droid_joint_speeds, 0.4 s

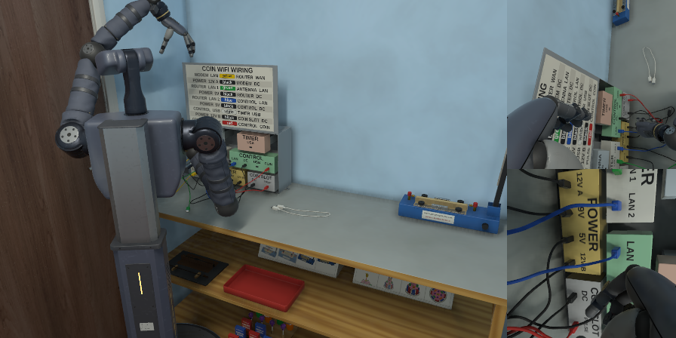R joints 14 10 -25 113 -39 -101 1, 495 -270 885, -8 -70 -71, 99 -12 1, 12, tips 15 28 124, 15 66 125, 6 43 74, -10 40 66, -21 39 60. L joints 143 -3 -85 42 -46 96 156, 423 -93 1450, 15 16 -97, -13 98 15, 96, tips 15 12 123, 21 -106 124, 4 -106 125, -13 -107 122, -28 -104 102. Torso joints 701. Base. Camera -1350 -373 1599, 94 -1 -35, -2 -100 -3

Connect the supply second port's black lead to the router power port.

[-0.04, -0.25, 0.07, -0.19, -0.49, -0.36, 0.33, 0.88, 0.000, 0.000, 0.000, 0.000, 0.000, 0.000, 0.000, 0.000, 0.000, 0.000, 0.000, 0.000, 0.000, 0.000, 0.000, 0.00, 0.01, 0.00, 0.01, 0.00, -0.01, 0.00, 0.00, 0.000, 0.000, 0.000, 0.000, 0.000, 0.000, 0.000, 0.000, 0.000, 0.000, 0.000, 0.000, 0.000, 0.000, 0.000, 0.002, 0.000, 0.000, 0.000]
